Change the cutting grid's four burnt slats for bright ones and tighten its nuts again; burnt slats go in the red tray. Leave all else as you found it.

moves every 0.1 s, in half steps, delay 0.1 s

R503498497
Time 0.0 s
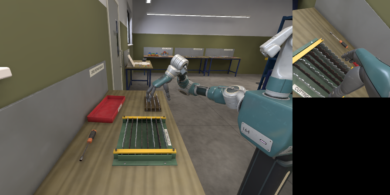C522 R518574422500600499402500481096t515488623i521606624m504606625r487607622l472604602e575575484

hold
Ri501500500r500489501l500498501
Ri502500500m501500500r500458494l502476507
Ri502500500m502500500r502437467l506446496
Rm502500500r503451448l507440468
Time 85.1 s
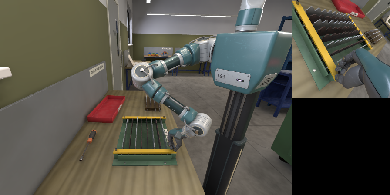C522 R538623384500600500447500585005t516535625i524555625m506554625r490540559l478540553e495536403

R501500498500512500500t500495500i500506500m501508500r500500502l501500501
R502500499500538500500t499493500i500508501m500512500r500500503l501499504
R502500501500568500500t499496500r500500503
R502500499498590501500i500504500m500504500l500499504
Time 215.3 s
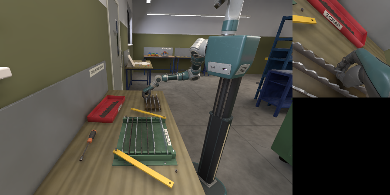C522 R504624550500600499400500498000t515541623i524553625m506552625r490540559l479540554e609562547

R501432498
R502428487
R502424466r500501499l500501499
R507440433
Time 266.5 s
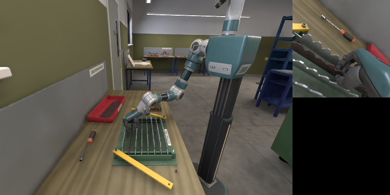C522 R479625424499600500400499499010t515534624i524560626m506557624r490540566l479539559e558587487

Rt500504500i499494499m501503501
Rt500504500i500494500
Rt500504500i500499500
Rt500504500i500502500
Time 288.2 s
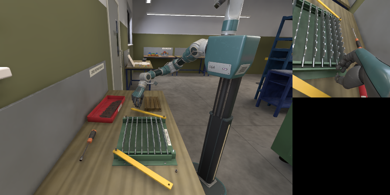C522 R489610478500600500449500414012t515533625i524560626m506560625r490540566l479539559e560551554

B501475498
B502467497
B502462496
B502461496
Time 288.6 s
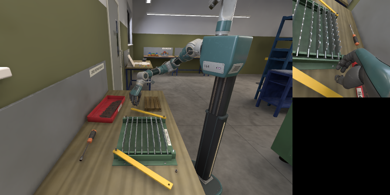C522 R482610491500600500448500415012t515533625i524560626m506560625r490540566l479539559e553551565

R505498496 B502463496
B502469497
B501477498
B500487499
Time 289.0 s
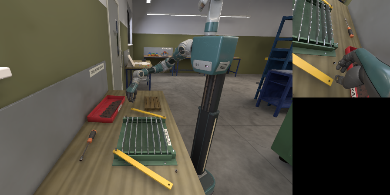C522 R474610504500600500447500415012t515533625i524560626m506560625r490540566l479539559e547551577

hold
hold
hold
hold
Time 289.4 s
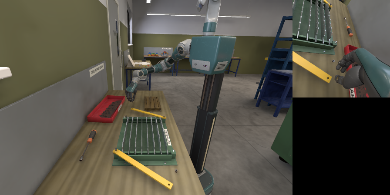C522 R474610504500600500447500415012t515533625i524560626m506560625r490540566l479539559e546551578

hold
hold
hold
hold
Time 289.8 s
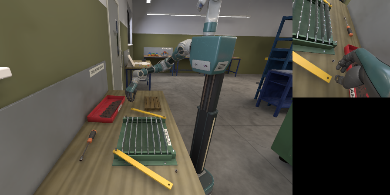C522 R474610505500600500447500415012t515533625i524560626m506560625r490540566l479539559e546551578

R502512499t500499500i500501500m500501500
R502528501t500494500i500507500m500507500
R502542499t500488500i500512500m500512500
R502544499
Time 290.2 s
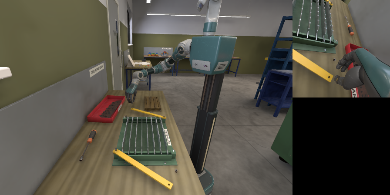C522 R474616505500600500447500415024t515527625i524567626m506567625r490540566l479539559e547554577

R502536499
R504526499
R504514499
hold
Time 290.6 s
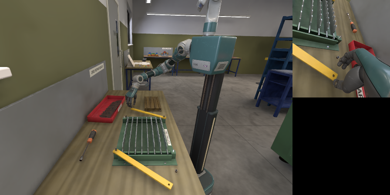C522 R474622505500600500447500415036t515521625i524572626m506572625r490540566l479539559e547556575

hold
hold
R502512501497502497500
R503524503496502493500
R504528501
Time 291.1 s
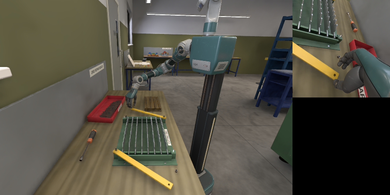C522 R474625506503600498446500416036t515521625i524572626m506572625r490540566l479539559e547557574

R504528499499500498500
R504526499499500498500
R502518499
R502510499
